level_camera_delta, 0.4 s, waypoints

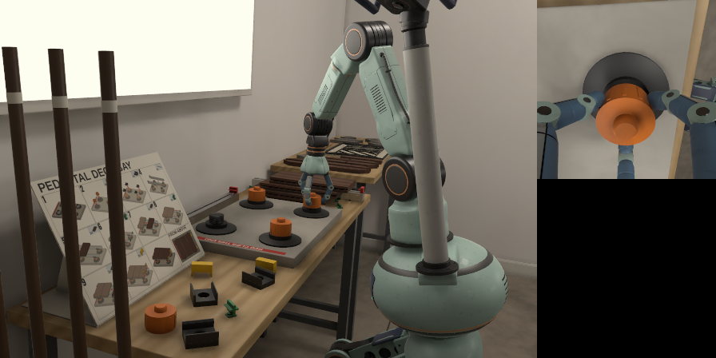R 167 420 1598, 0 100 0, 58 0 -81, 52, tips 0 -34 146, 28 17 146, -30 16 147. Base. Camera 499, 1 22 98, 100 -5 0

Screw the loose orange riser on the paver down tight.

R499499500500505500498t500499500i501500500m499501500
